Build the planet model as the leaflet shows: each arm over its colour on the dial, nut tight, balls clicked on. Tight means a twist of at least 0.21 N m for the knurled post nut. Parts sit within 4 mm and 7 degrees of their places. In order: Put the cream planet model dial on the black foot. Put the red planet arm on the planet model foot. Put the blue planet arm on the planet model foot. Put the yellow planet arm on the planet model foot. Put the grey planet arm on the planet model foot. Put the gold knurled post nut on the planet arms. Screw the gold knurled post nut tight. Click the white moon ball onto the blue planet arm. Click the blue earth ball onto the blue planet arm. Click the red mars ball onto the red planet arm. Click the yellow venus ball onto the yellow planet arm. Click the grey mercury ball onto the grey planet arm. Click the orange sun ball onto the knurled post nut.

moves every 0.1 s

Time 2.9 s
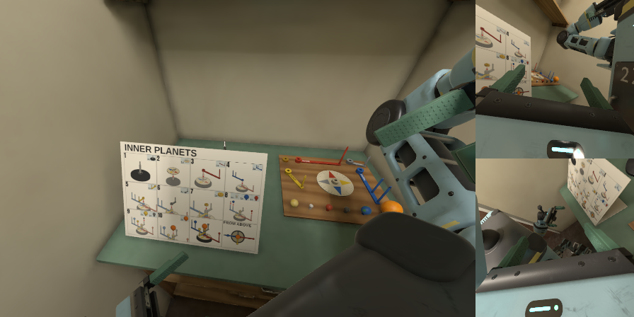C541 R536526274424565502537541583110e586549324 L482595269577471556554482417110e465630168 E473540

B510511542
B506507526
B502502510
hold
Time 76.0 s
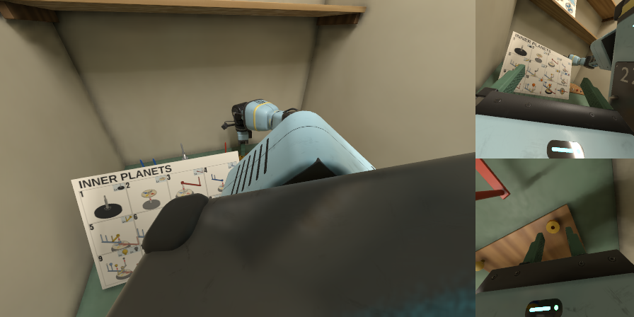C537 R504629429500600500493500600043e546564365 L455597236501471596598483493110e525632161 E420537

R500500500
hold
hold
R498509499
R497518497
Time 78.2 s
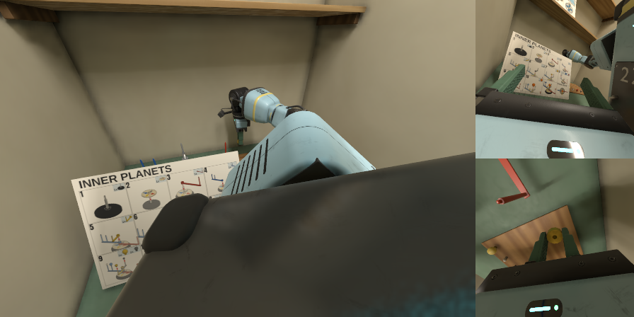C537 R501610428500600500485500599029e546562365 L455597236502471596598483493110e525632161 E420537

R479465491499483500500
R479474491499482499500
R478482491499482500500
R479488490499482500500
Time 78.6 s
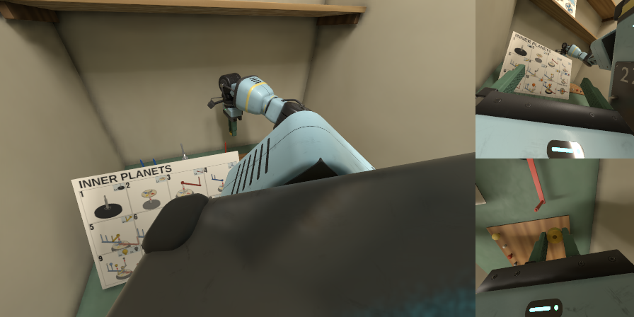C537 R492598423500600500459500591029e542559366 L455597236501471596598482493110e525632161 E420537

R479492490500482500500
R479496490500482500500
R479498491499482501500
R479499491499482501500
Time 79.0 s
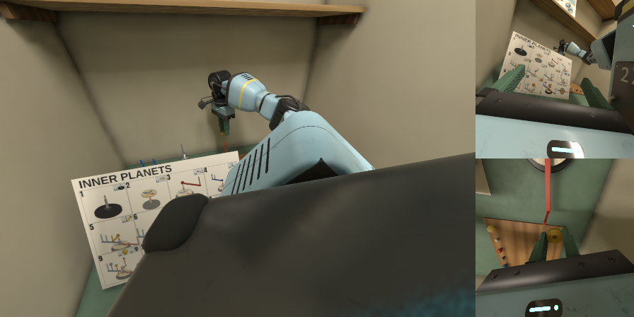C537 R483596419500600500436500577029e538556367 L455597236501471596598482493110e525632161 E420537

R479499491500482500500
R479499490500481500500
R479500490500481500500
R479500491499482500500
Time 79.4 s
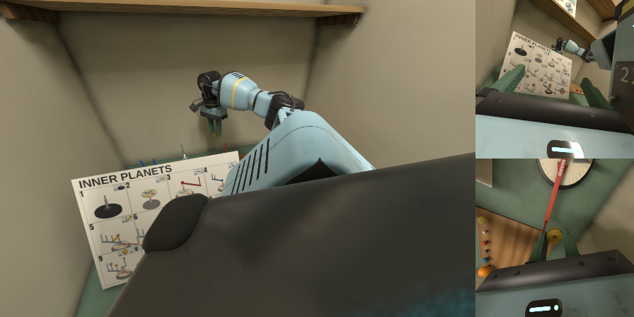C537 R474595415500600500417500556029e534553368 L455597236501471596598483493110e525632161 E420537

R479500491499482500500
R479500491500482501500
R480500490500482501500
R480500490500482500500
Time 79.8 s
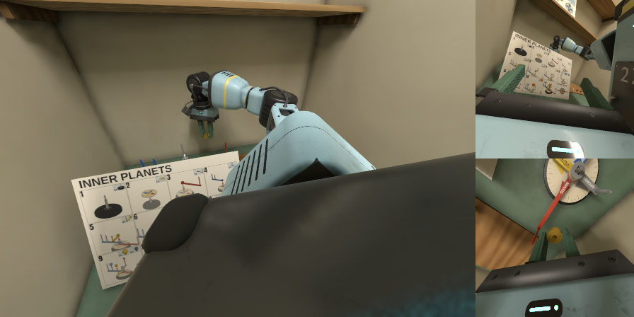C537 R465596410500600500405500531029e529550368 L455597236501471596598483493110e525632161 E420537

R479499490500482500500
R479500491500482500500
R479501491499482500500
R479502491499482500500
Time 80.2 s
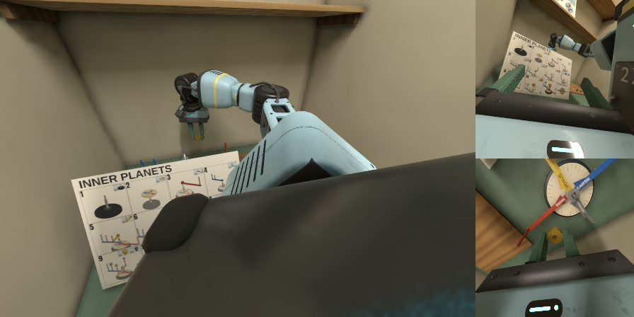C537 R455596406500600500400500503029e523546369 L455597236501471596598483493110e525632161 E420537

R479503491500482500500
R480505491500482500500
R481507491500483501500e486499500
R485512493500486501500e489501500
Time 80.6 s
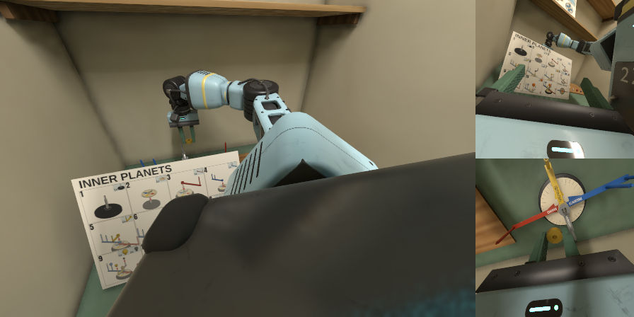C537 R447598402500600500403500477029e516544368 L455596236501471596598482493110e525632161 E420537

R490515495500490500500e491502500
R495510498e495501501
R498504499e499502500
hold
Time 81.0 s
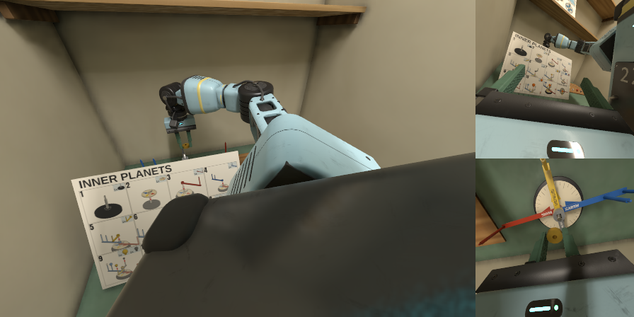C537 R443602400500600500405500468029e514545368 L455596236502471596598483493110e525632161 E420537

hold
hold
hold
hold
R498504492
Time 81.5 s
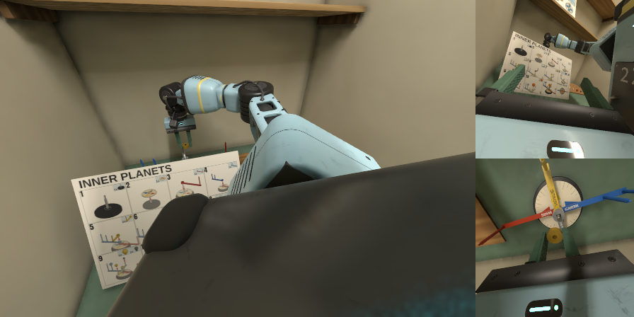C537 R444602400500600500405500468029e514545368 L455596236501471596598483493110e525632161 E420537

R496507485
R496508486
R498508492
R500510497
